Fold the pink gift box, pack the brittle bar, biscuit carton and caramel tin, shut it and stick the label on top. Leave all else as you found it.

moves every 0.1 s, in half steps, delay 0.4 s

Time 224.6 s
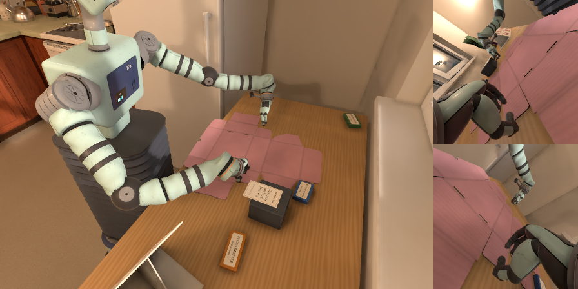C540 R522673411521597509548482586011t515523591i514556592m505536562e436634359 L555673496510597480521518596011t514477590i514444592m505464562e487621521

R500522502 L494520498e516466495
R501510508 L491508493e504494494
R503500514 L489500485e485528493
R505500516 L489500483e482536495
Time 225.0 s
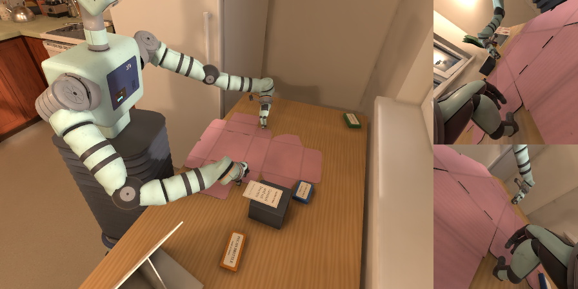C540 R523679411521597509548482586011t515523591i514556592m505536562e436636362 L555680496509597480520518596011t514477590i514444592m505464562e490617521

R505500514 L489500485e486528497
R503500512 Lt501499501
R503500510 L493500488500500500500t502497500
R503494508498500502500t501504499 L495496488502500500500t503496500
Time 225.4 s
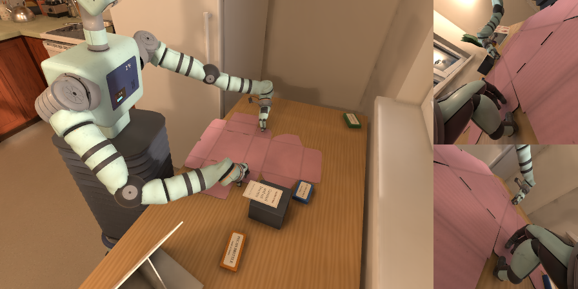C540 R523681413521597508548482586012t514522591i514556592m505536562e437636364 L554681494510598480520517596012t514478590i514444592m505464562e489620520

R503486510494502502500 L495490490506498498500t503495499
R503480512490504505500t501506498 L495482490510496497500t503494498
R501472512488504505500t501507497 L491474489512496495500t502492497
R499468514486504505500t501508496 L489470485516496495500t502491496
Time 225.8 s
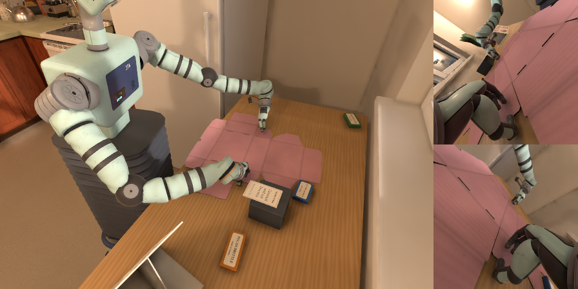C540 R524680414520598507548484586014t514520592i514556592m505536562e438635364 L554680494510598482520516597015t513481592i514444592m505464562e487623520

R501466518482504507500t501509496 L489470481518494495500t502489495
R506468524481506509500t502510495 L488470475520494495500t503488495
R508470525481506509500t503511495 L488472473520494495500t503487494
R505482520488504505500t503512495 L490484477
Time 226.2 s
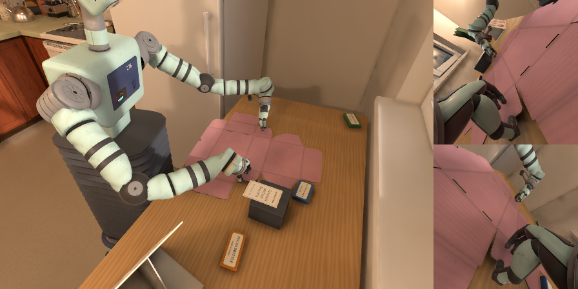C540 R524676414517599497551494586016t513518592i514556592m505536562e441632363 L554676493514599493518505598016t513483593i514444592m505464562e482630520

R503496512t504511495 L493498486502498500500t504488495
Rt504510497 L495504490t505489497
hold
Rt505509499 Lt506490499
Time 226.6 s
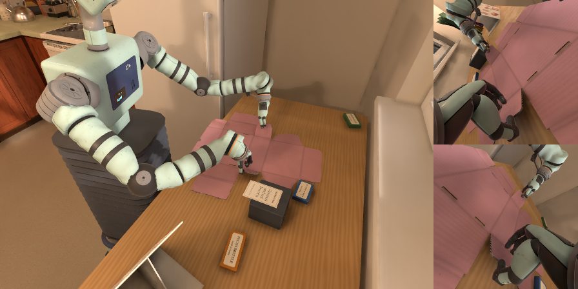C540 R525670417511598484554508584014t512520590i514556592m505536562e448626366 L552670490518598506514491599014t512481590i514444592m505464562e480633519

R503502510498502502500 L495506490500500500500
R510494523490504507500t505508499 L490498479510496497500
R515484539481506509500t505509499 L485488463522492494500t506490498
R520486549473508512500 L483488453528490494500e488516467
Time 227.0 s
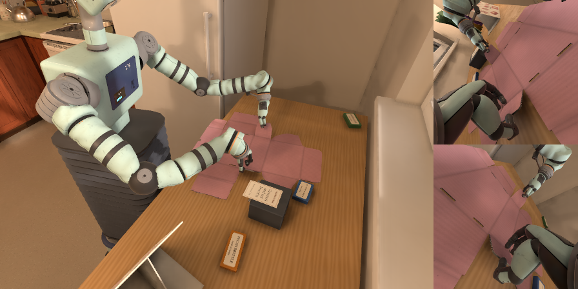C540 R525669417511598484554508584012t513522589i514556592m505536562e448626366 L552669490518598507514491599013t513479590i514444592m505464562e480633519

R520492553473510512500 L480494449527488492500
R520500555480508505500 L480502445516490493500t506492499
R520506557490506499500 L478508445504494496500
R518514553496504496500t502502502 L476516448500496496500
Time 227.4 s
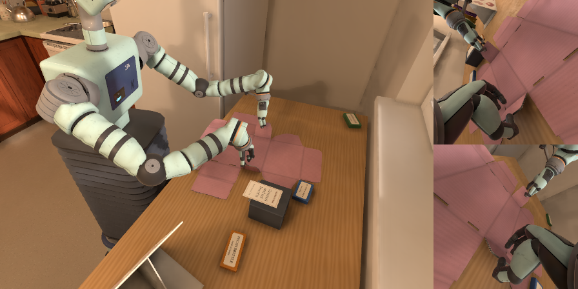C540 R528665423503595470556523580012t514522589i514556592m505536562e456620375 L550665484522595522509476597012t513478589i514444592m505464562e479634515

R516520549500504494500t501498503 L476522452498496496500t503502503e483514489
R511524541499504492500t499496503 L479524459498496496500t501505504e488510501
R508526533t498495503 L482528467498498496500t500506503e490508501
R504528522500502496500t498494502 L486530479t499506503
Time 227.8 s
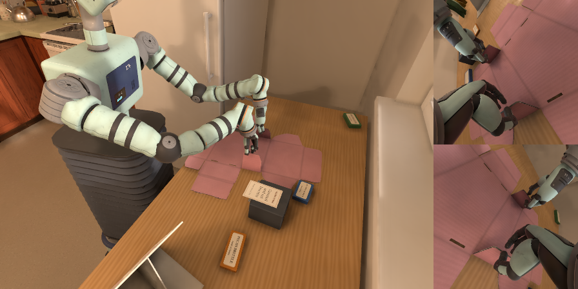C540 R532666435499592461558532575003t518531587i514556592m505536562e462615390 L547666473524592530503468595002t518469586i514444592m505464562e476638509

R501526510t498494502 L493526488498500498500t498506502
R498514506t498495502 L493514488
R496494504 L491494491t497503501
R484452499504498496500i500502500 L486452505496502498500i500498500
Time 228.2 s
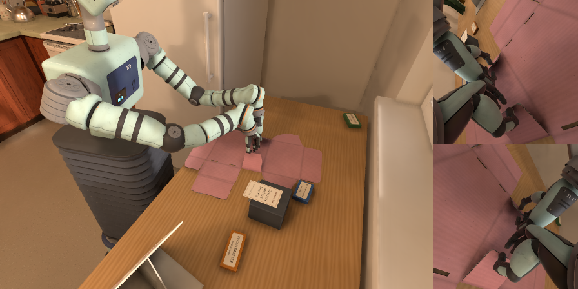C540 R535673441501592461561531573007t516527590i514555592m505536562e463616399 L544673467525592530500469595007t518474590i514445592m505464562e473640509

R467420490508496493500 L480420526488502501500t498501500
R438432476513496491500t500500499 L464432553482504501500t498500500
R411460468519494487500 L449460576478506502500t499499500
R397480465521494486500t500501499 L442480588476508504500t500498500i500501500
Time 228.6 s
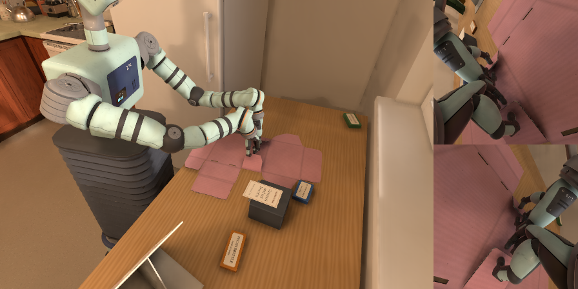C540 R534671442504593463561527574011t514522592i514555592m505536562e462617395 L544671467526593527500472596011t515479591i514445592m505464562e473640510

R393494466521492490500i500499500 L439492591476508506500t501498499e447528570
R394512472522488496500 L436510587479512510500e445522564
R396528478522484500500 L434526583481516515500e447514564
R398532479522484502500 L432532581483516517500e448508562
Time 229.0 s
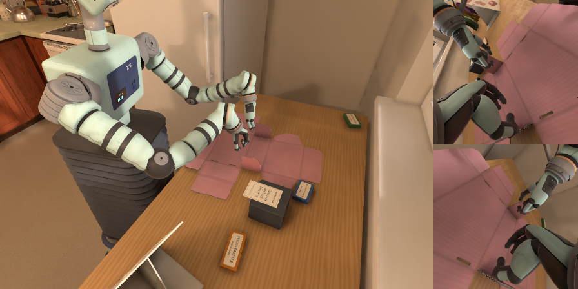C540 R517661436515596476560511579012t514522591i515556592m505536562e452625372 L534662481526596511505488599012t514478591i515444592m505464562e465646523

R396534480524484502500 L432532579483518517500e450502562
R394534478524482502500 L432532581483518517500e452496560
R402532481522482502500 L437530575485516515500
R441518488 L459518545491510509500
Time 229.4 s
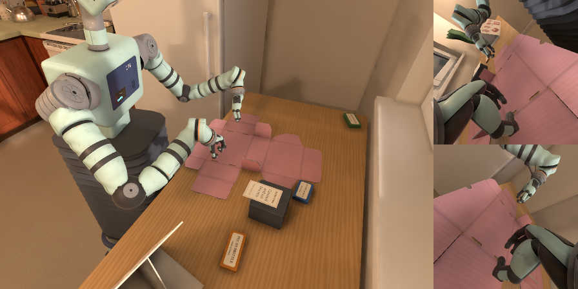C540 R495666431518598494551496586011t514523591i515556592m505536562e432635356 L520667499517598494515504599010t515477590i515444592m505464562e453650537

R480504495504496502500 L485504515
R496500498
hold
hold
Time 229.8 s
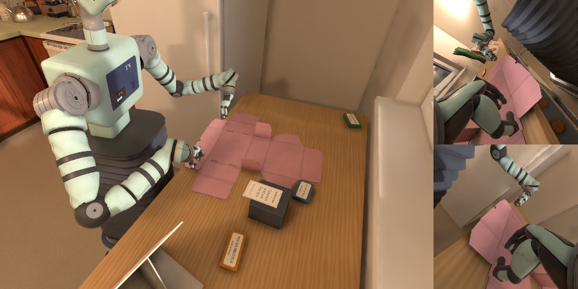C540 R476673428518598510542483589011t514523591i515556592m505536562e414637347 L508673513507598481525516595010t515477590i515444592m505464562e443649548

hold
hold
L498498500
hold
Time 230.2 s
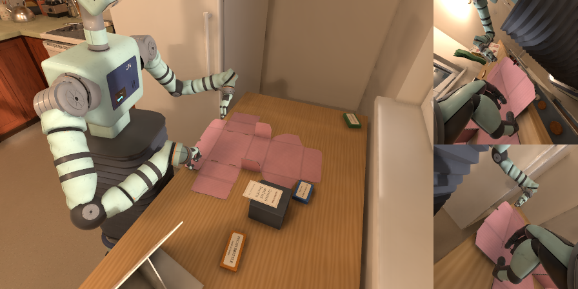C540 R476673428517598510541483590011t514523591i515556592m505536562e413637347 L508673514506598481525516595010t515477590i515444592m505464562e443649548

R498498498
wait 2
R498518502 L498516498
R498536502 L498534498
R500530502 L496528496
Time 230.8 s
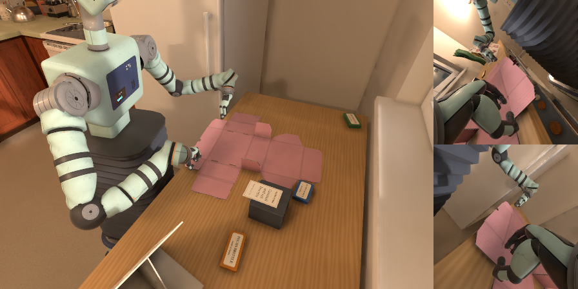C540 R476673428517598510541483590011t514523591i515556592m505536562e413637347 L508673514506598482525516595010t515477590i515444592m505464562e443649548

R500516504 L496514494
R501506508 L495504492
R501500512 L493500488
R503496514 L493498486
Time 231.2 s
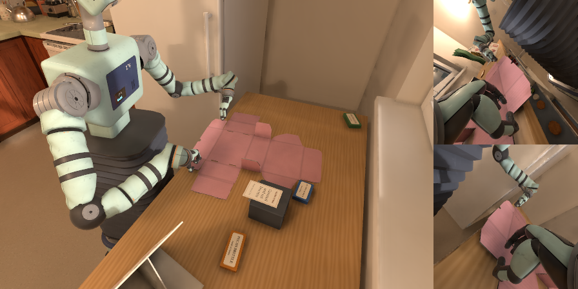C540 R476678428517598510541483590011t514523591i515556592m505536562e412639348 L507678513506598481525517595010t515477590i515444592m505464562e442650546

R503496512 L495496486
R501496510t500503499
R501494508 L497494492500500500500
R501490508494502502500t500506498 L495490492506498498500t500495498
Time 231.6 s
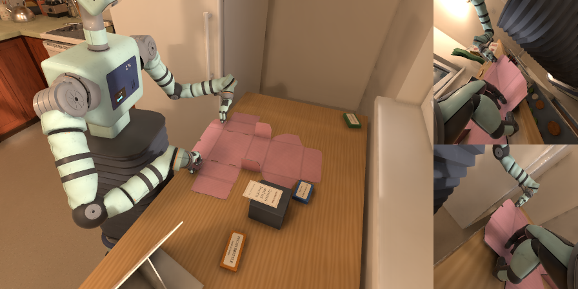C540 R477680430517598510541483590012t514521591i515556592m505536562e413640350 L507680511506598482525516595011t515478591i515444592m505464562e441651544

R501484508488504505500t500507497 L495486490512498495500t500494497e495506492
R501480510486502505500t500508496 L495484490512498495500t500493497
R503478512486502503500 L495480488512496495500t500492496
R503474514486504503500t501509496e532500522 L493476484514496493500t500491496
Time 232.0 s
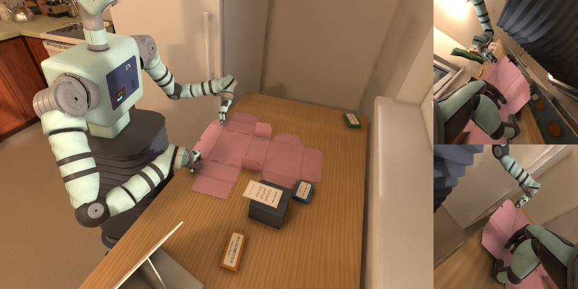C540 R477679431517598509542485590015t514519592i515556592m505536562e415640351 L506679511507598483525515596015t515481592i515444592m505464562e441651545

R505474516484504505500t501510495 L493476482516496493500t500490496
R507474520480504505500t502510495 L492476479518496493500t501490496
R508474523480504505500t502510496 L492478477518496493500t501490495
R505484518488504503500t502510497 L493488482t502490496
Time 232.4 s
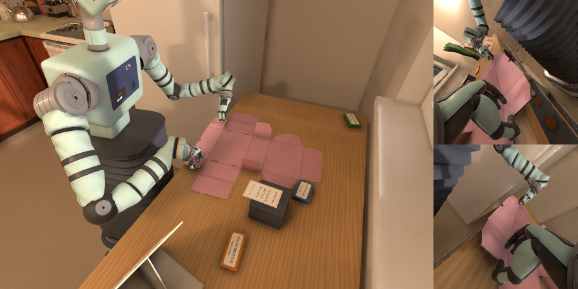C540 R477676432514599498544496590015t514519592i515556592m505536562e421640353 L506675510511599493523504597014t514481592i515444592m505464562e441651545

L495498490502498500500
Lt502492498
Rt502507499
Rt502507500 L498504494t502493500
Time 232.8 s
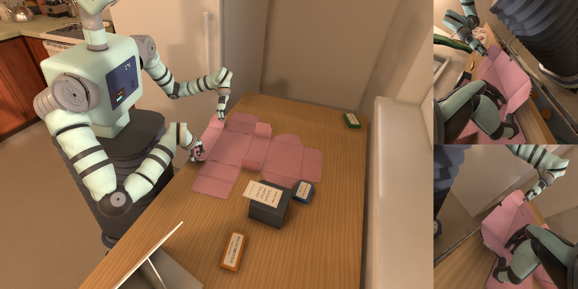C540 R479670435510598485546509588011t514523588i515556592m505536562e430637358 L505670507517598507521490597011t513478589i515444592m505464562e442650546

Rt502506500
R500504506498500502500 L497504492502500500500
R505496520488502505500t502506501 L492496479512498495500t503494500
R513486535477506510500 L487486465521496492500e507504487
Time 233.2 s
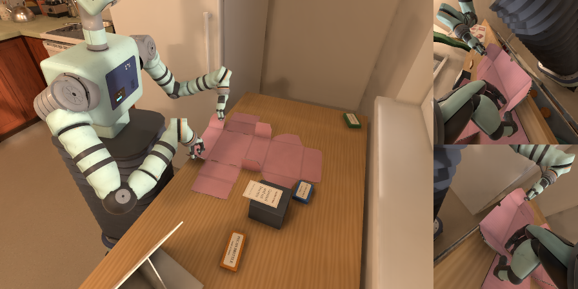C540 R479669435510598484547510588009t514524588i515556592m505536562e431637358 L505670507517598507520490597009t513476587i515444592m505464562e442650546

R517486547471508510500 L485488455527492490500
R520492551471508508500t503506500 L484494451527492488500t503495501
R518500553480506503500 L482500449515494491500
R518506553490506499500 L482502447503494492500t502498502e495516466
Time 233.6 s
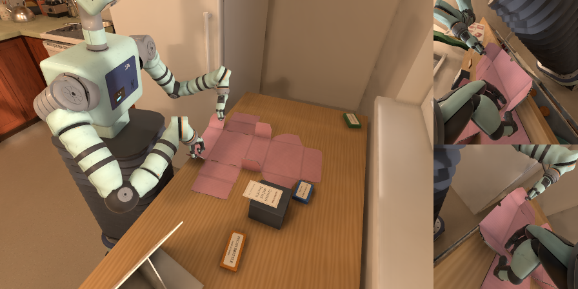C540 R479668437507597478548516586010t513524589i515556592m505536562e438635364 L504668504519597514518482597009t513476588i515444592m505464562e443650546

R518508551496504494500 L478506449500496494500t501500502e485522459
R512512547499502492500t501500501 L476512452498498494500t500502501
R509518541499502492500 L479520457498498494500
R508524531500502494500t500498500 L485524465498498494500t499503501
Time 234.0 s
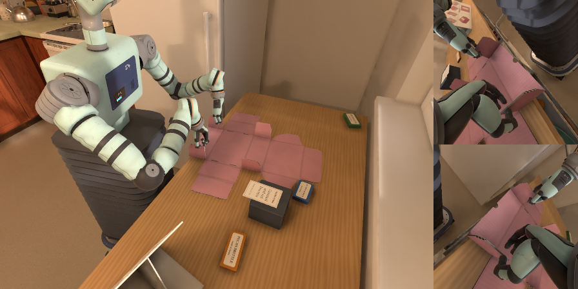C540 R484666447500592461551534579006t516528589i515556592m505536562e450631379 L501667494525592530511466594005t516472589i515444592m505464562e445652541

R505526520t499497500 L490526477
R503524510502500498500t499497500 L493524486t499502501
R501512508t499497500i500502500 L493512488t499502500i500498500m501500500
R500494506t499497500 L495494490
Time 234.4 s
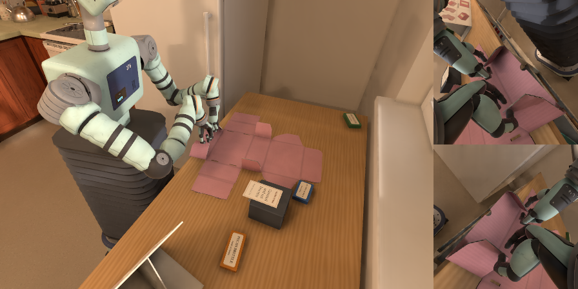C540 R487670457503591459554533577006t516528591i515556592m505536562e452632388 L497671485528591530508467594007t516474591i515444592m505464562e440656533

R504456494502498498500i500504500 L506456498496504500500t499502499e526492498
R510424477506496496500t499499500i499505500 L521424507492504501500t499501499i499496500e553480510
R524432450512496493500 L550432520486504501500e561476516
R539458427517494491500i499500500 L576458528480506503500i500499500e555478508
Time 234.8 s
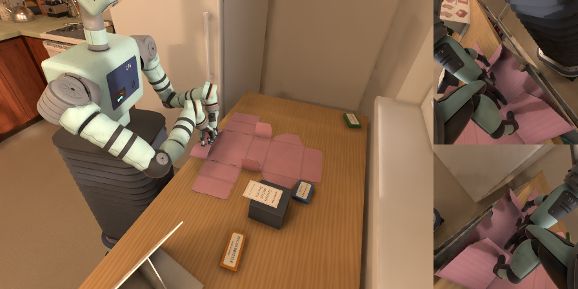C540 R488675458505592460555531578008t515524590i515553591m505536562e450633388 L497675483528592528507469595008t515476591i515447591m505464562e437657532

R548476414519494489500i500499500 L588476530478506504500t500499500i500501500e552478498
R546486410521494488500i500498500 L589488536478506504500e548478494
R519504404520492493500 L572504557480508505500e539478507
R491518400520490499500 L554516578485510509500e530476522
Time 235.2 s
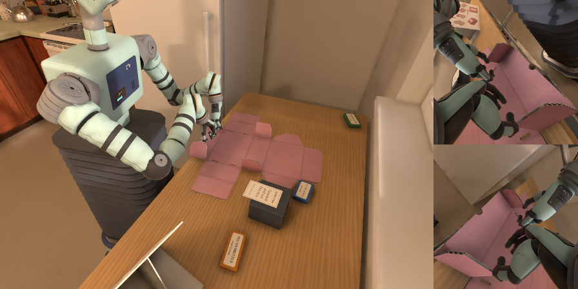C540 R492663451510594468554522581012t514523590i514558591m505536562e450630376 L505663486528594518510478597012t514478590i514443591m506464562e449652534

R479524401520490501500 L545522587487510511500e530472526
R477524401518492503500e421500432 L545522589487508513500e538466521
R477526401518492503500e423494441 L545524589489508513500e547458517
R479528403518490503500e430490449 L547526587489510513500e557450512
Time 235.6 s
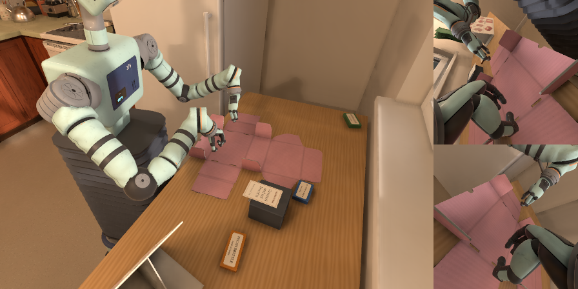C540 R500663432517597484550505586011t514523590i514556591m505536562e437630357 L523663496523597501517495598010t514477590i514444591m506464562e457647537

R479526405518490503500e439488458 L544526585491508513500e567438505
R479524411518490503500e448490470 L540522581491508511500
R486514443512494501500 L524510552494506506500
R495504480 L505500518
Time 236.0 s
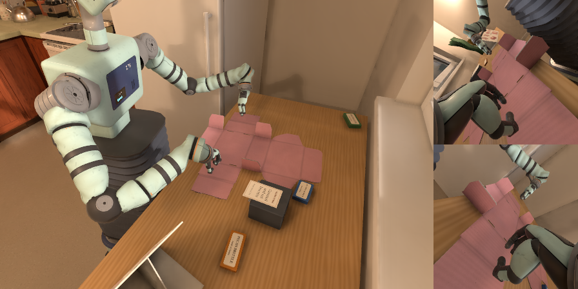C540 R495669410516599500544493590011t514523590i514556591m505536562e420629343 L533669515512599489524508597010t514477590i514444591m506464562e468638541

hold
hold
L496498500
hold
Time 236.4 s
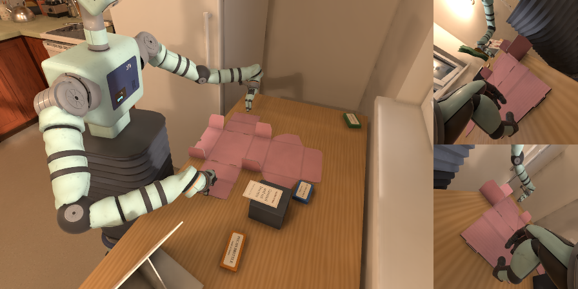C540 R492673395515598512539483591011t514523590i514556591m505536562e412628338 L540673529504598481529517594010t514477590i514444591m506464562e479626541

hold
R500498500 L498498500
hold
R498498500
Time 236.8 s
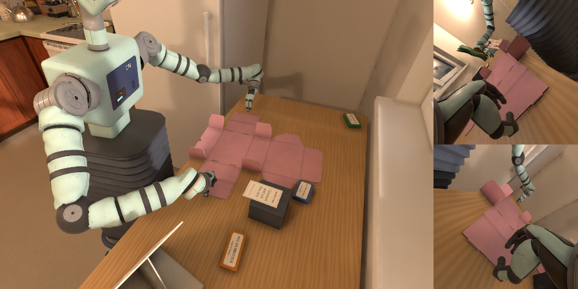C540 R492673396515598511539484591011t514523590i514556591m505536562e412628339 L540673529504598483529515595010t514477590i514444591m506464562e479626541

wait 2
R498518500 L498518498
R498538502 L498536496
R500536502 L498532496
R500524500 L498522498
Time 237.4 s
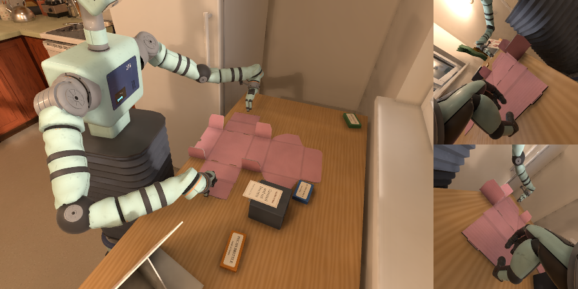C540 R492673396515598511539484591011t514523590i514556591m505536562e413628339 L540674529504598483529515595010t514477590i514444591m506464562e479626541

R501510508 L495508492
R503500514 L489502485
R503500514 L489502485t500501501
R503500512 L493502488
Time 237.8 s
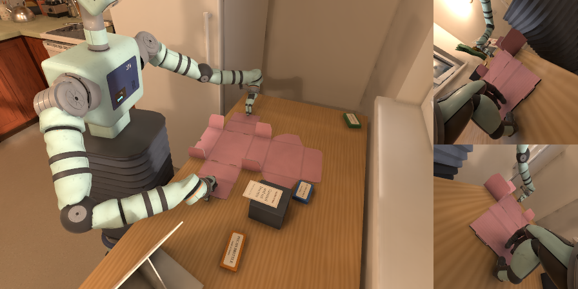C540 R492681396515598511539484591011t514523590i514556591m505536562e412632341 L541681529504598482529516595010t514476590i514444591m506464562e481623539

R503500510 L495502490
R501498508t501503500 L495500492
R501494508496500502500t501504500 L495496492502500500500t501498500
R501488508492500503500 L495490492506500500500
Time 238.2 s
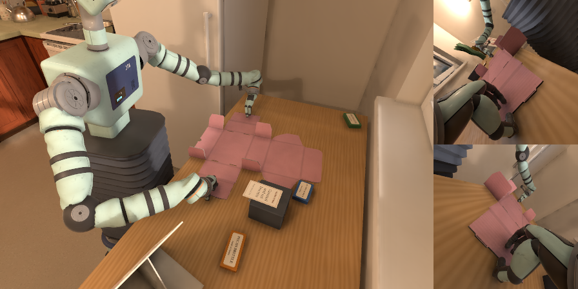C540 R493681398515598511539484591013t514521591i514556591m505536562e414632342 L540681527504599483529515595012t513478591i514444591m506464562e479627538

R501478510490500505500t501506498 L493482492510500497500t501496499
R501472510488500505500 L493472490512498495500t501495498
R501466512486502505500t500508497 L491468487516498495500t501493497
R503462518484502507500t500509496 L491466483518498495500t501492496
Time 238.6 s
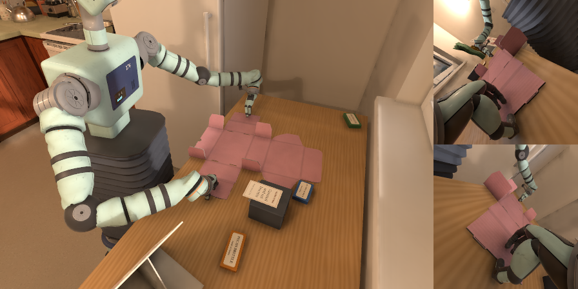C540 R493680398513599508539488591014t514519592i514556591m505536562e415631342 L540680526504599486528512595014t514480592i514444591m506464562e478629539

R506462524483502509500 L490464477516498495500t501491496
R508464525484502507500t501511495 L488466473514500497500t501490495
R505478520 L490480479508500499500t501489495
R503494512498500502500t501512495 Lt501488494
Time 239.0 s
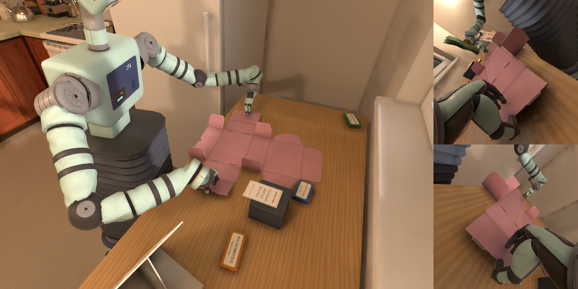C540 R493674400509600497541500591015t514519592i514556591m505536562e421626340 L539674525509600498527499596015t514482593i514444591m506464562e473633541

hold
Rt502511496
Lt502490497
Rt502510497
